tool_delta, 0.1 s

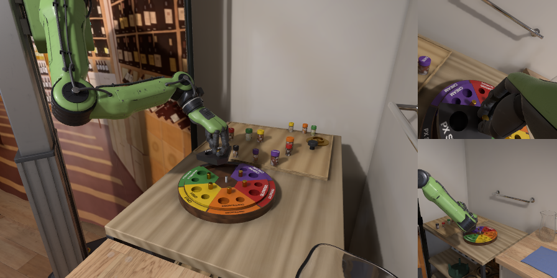R 21 336 715, 10 99 1, 77 -7 -63, 3, tips 15 36 125, 25 55 126, 6 54 125, -10 44 55. Base. Camera 444, -1 38 92, 100 2 0

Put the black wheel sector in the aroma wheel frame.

R506506512505497515497t505514496i497489495m500498499r500499500 B500500500
